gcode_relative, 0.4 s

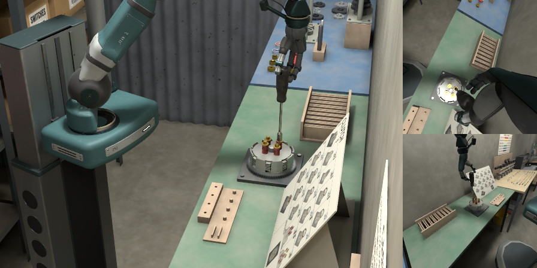R 457 336 301, -2 -60 -80, 3 80 -60, 54, tips 15 12 125, 23 82 125, 6 81 125. Base. Camera 1182 -1097 1041, -50 71 -50, 83 56 -2

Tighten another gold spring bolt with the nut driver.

G91 G1 X-2.8 Y-0.5 Z0.3 A0.1 B-0.1 C47.7 S54.7
